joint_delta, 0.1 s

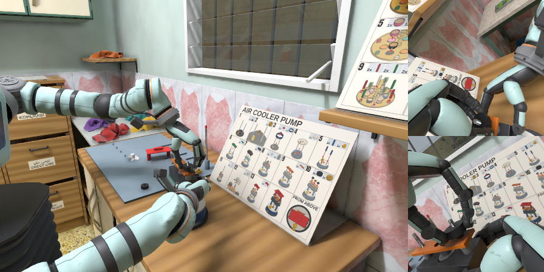R joints 44 42 -30 81 127 -46 30, 582 -96 131, -19 95 -26, 98 20 0, 40, tips 12 14 105, 17 66 105, 3 66 105. L joints 87 15 -50 70 76 -93 66, 582 -101 182, 1 0 -100, -88 47 -1, 20, tips 13 -22 105, 18 -54 106, 3 -55 105. Torso joints 247. Base. Camera 494 -707 464, 20 93 -32, 98 -21 -1

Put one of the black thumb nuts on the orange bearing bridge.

R500499501498501498498485t503538486i500472492m500486497 L499500501499501502496503t499501500i500498500m500497500
